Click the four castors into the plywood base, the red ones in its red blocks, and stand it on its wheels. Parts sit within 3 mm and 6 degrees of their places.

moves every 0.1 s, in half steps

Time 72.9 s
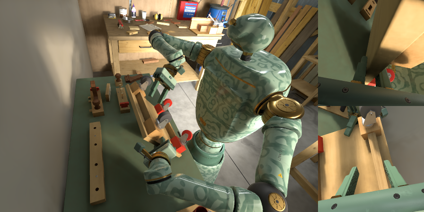C542 R508605377463557427433429478056e505578484 L516633342507546589572436527018e584606281

R550478563509498466500
R544484562508498464500
R537488561507498461500
R532492558507500461500
R524494556507500461500
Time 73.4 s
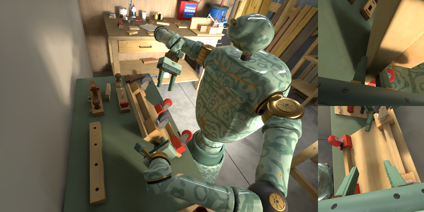C542 R518601393486571431414457473056e512576499 L516633342507546589572436527018e584606281

R518498555507500461500
R512500554507500461500
R505504550507500461500
R498508549506500460500
R490510547505500462500
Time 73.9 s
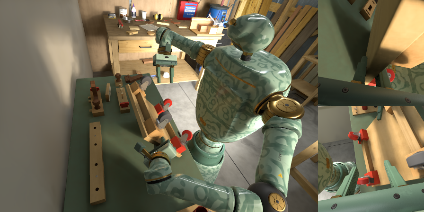C542 R519603407513575435405492471056e520580510 L516633342507546589572436527018e584606281

R483514543505502462500
R477518538505502462500
R470522534505502462500
R462526529502502462500
R454528523502502462500
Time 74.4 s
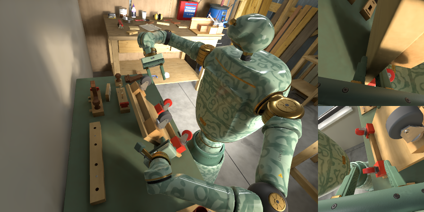C542 R510609416538568437408527473056e523585513 L516633342507546589572436527018e584606281

R444534515502502462500
R434538508501502464500
R427542497499502463500e460518449
R423544486500502466500
R431540481499502472500
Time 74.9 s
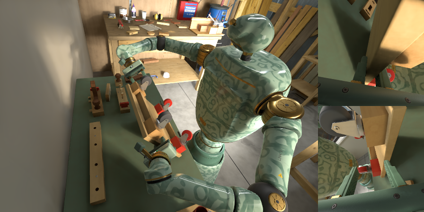C542 R491619415558551437422557474056e513590501 L516633342507546589572436527018e584606281

R444532481500502479500
R466518486499502488500
R486508492
R496502498
hold
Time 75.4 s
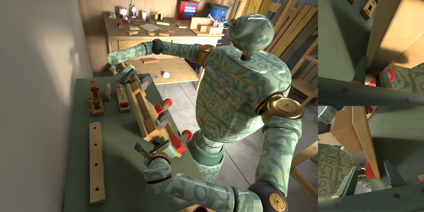C542 R484623413562546436426563474056e508593491 L516633342507546589572436527018e584606281

hold
R506504494500500500500
R513510484500500500482
R527520467
R537526456500498500500
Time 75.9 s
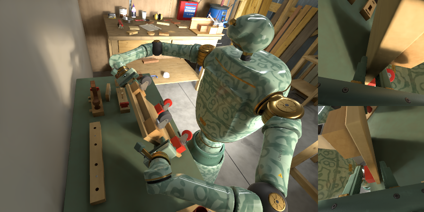C542 R487626408562546436426563474038e508595490 L516633342507546589572436527018e584606281

R539528457
R535522464
R526514478
R515506490
hold
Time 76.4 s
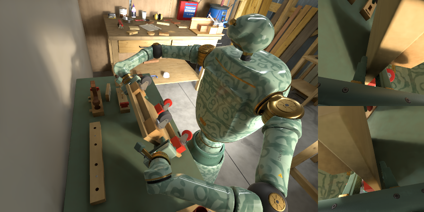C542 R494631400562546437427563474038e508599489 L516633342507546589572436527018e584606281

hold
R501498503500500500462
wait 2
R502500501
hold
R502498501499502502500 L502492501
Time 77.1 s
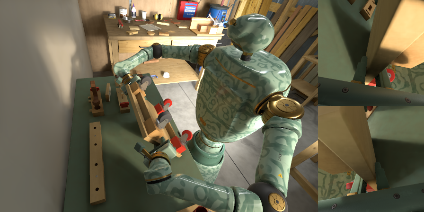C542 R494631400563546437427563474018e508599489 L516633342507546589572436527018e584606281

R502494501498502504500 L502490501499502506500
R500486500496502512500 L502482501496502512500
R498478499493500517500 L500474500494500520500
R496468498491500525500 L500464500492500527500
R496464498488500530500 L498460499490502531500
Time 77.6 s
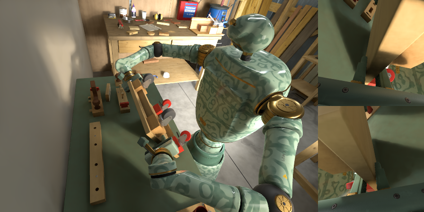C542 R494628400556550434420552471018e509597492 L516629342501551586580448530018e587604279

R498462499489500533500 L499454497488502535500
R500458500490500531500 L501456498491502534500
R500462500490500531500e512480525 L503464499492502532500
R497468501490500531500e511480522 L501470498491502534500
R499474502488500530500e513488523 L500474500491502534500
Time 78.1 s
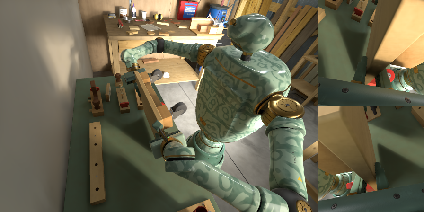C542 R492620400538557427408518466018e512593499 L515621341482560578592481535018e593600275

R499476502488500530500e512492520 L502476501491504534500
R500478500488500530500 L503478499491502534500
R500480500487500532500 L503480499491504534500
R502484501487500532500 L503484499489504533500
R502486501487500532500 L502486501489504533500
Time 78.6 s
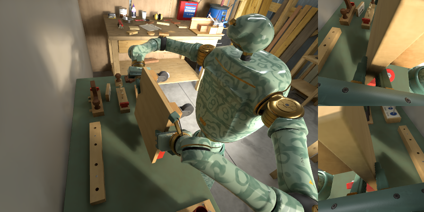C542 R491616399518557420407483467018e517592506 L514617340462560571592517535018e599600273

R500488500487500532500 L502490501489504533500
R500490500487498532500 L504492502489502533500
R502492501486498531500 L504494502489502533500
R503494499486500531500 L504496502488504535500
R503496499486500531500 L502496501488504535500
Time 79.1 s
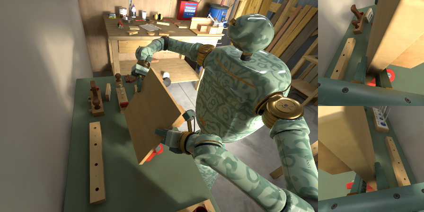C542 R490615399500550413419449471018e522594512 L513616340443553564581550531018e607601271

R503498499486498531500 L504498502488504535500
R503500499486498531500 L504502502488504535500
R504502500486498531500 L504504502488504535500
R504504500486498531500 L504506502488504535500
R504506500485498533500 L504508502488504535500
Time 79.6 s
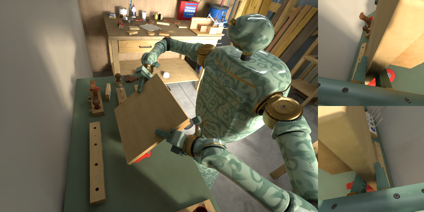C542 R490618399485536408440423479018e526596516 L512618340428539558560577522018e614605271

R504510500485498533500 L504510502488502535500
R505512498486498534500 L504512502488502535500
R505514498486498534500 L505516503488502535500
R508518498485496533500 L505520503488502535500
R506520497486498531500 L504522505488502535500
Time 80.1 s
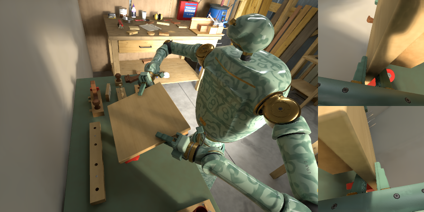C542 R490623399477518404469405489018e530604517 L512624339418521554531594511018e620612273

R506522497486498531500e538598489 L503524504488502535500
R505522496487498529500e552612480 L503524504489502533500
R504526497488500527500e563616468 L500526504488502530500
R503524499488502523500e560600464 L502522505490500527500
R503522499491502518500e549576468 L503520504491500520500
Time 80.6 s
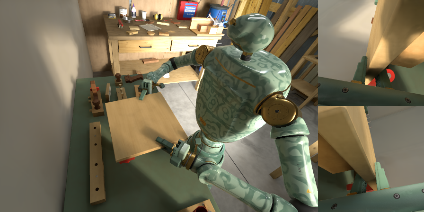C542 R490631399476502403496400499018e544632512 L512632340416504554505600501018e623622277

R501518498494504511500 L503518504495500513500
R501516498494504506500 L501518503498500508500
R503516499e527536476 L503516504
R504512497e528536474 L504514502
R502506496e523530478 L502508501
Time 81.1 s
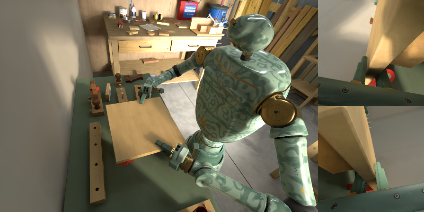C542 R490638399476499403501400501018e552642506 L512639340416501554500600498018e623625279

R502500496e515518485 L502502501
R501496498
hold
hold
R503498499496502503532 L502500501499500506532
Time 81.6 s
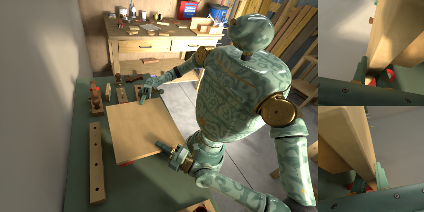C542 R490639399476500403500400500018e552643505 L512640340416501554501600499018e623625279

hold
hold
R503498499 L502502501
R502498501497502501500 L503500499
R502498505499504502500e514508499 L506498497
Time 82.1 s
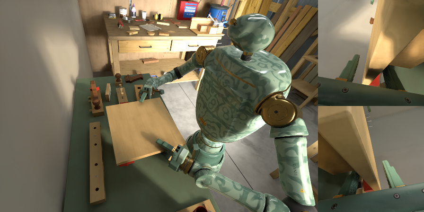C542 R490639399475498403501400502050e554644505 L512640340416499554498600498050e623626279

R501498519499510502500e526510503 L516498488
R498498542500516500500e544504515 L533500472
R499500561500522500500e556494528 L549500460
R501500573500526500500e567490532 L560498453
R500498575500524500500e570496522 L560496453
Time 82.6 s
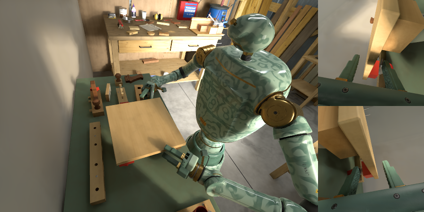C542 R490639411459498409502400502050e566644510 L522640332416499554498600498050e632617275

R499490565500518500500e561498513 L552490458
R498478549500512500530e537490515 L538482468500500500530
R501466528e507478524 L520470484
R501462510e488474527 L507466495
R499470502e485480519 L501474498
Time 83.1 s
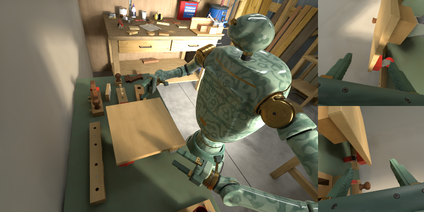C542 R490632422451498413502400501080e573640515 L531634325415500553498600498080e640605272

R500482500e492488511 L500486500
Re498496504
R500496500 L500498500
R500498500
hold
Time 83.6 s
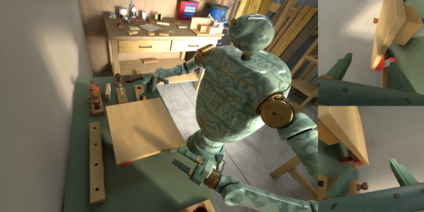C542 R490630422451498413502400501080e571638517 L531632325416499553498600498080e640604272

hold
hold
hold
hold
hold
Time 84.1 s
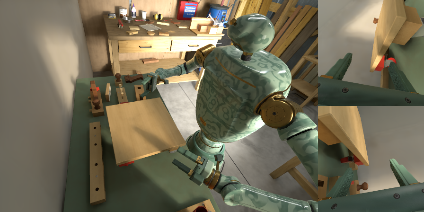C542 R490630422451498413502400501080e572638517 L531632325415499553498600498080e640604272

done
